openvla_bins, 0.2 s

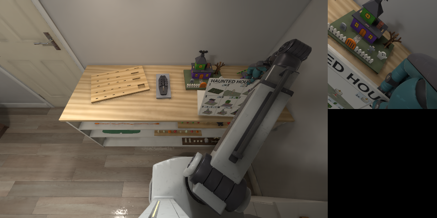R 459 -149 673, 1 70 72, 1 -72 70, 0, tips 14 41 122, 22 53 121, 5 53 123, -8 29 64, -17 31 56. Base. Head 0 57. Camera 800, 0 -54 -84

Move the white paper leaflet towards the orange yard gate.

115 125 130 128 128 128 0 128 128 128 128 128 128 128 128 128 128 128 128 128 128 128 128 128 128 128 128
